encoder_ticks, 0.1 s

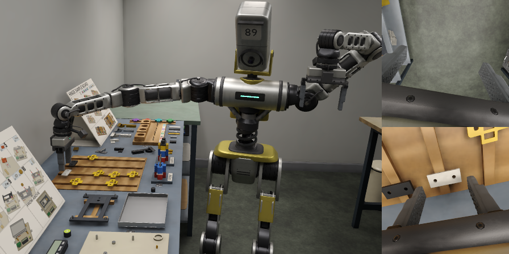R joints 71 72 -74 39 -92 84 -136, 385 -675 48, 0 0 -100, 98 21 0, 64. L joints -9 136 39 110 -39 92 -138, 326 238 351, 0 0 -100, 0 100 0, 110. Torso joints 428. Base. Camera 1494 40 595, -94 -19 -29, -21 98 4
2859,2867,1202,2493,1002,3003,505,64,1940,3599,2487,3302,1599,3093,472,110,428,0,0,2048

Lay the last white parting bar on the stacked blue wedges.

2835,2868,1201,2502,1015,2982,512,64,1940,3599,2487,3302,1599,3093,472,110,428,0,0,2048
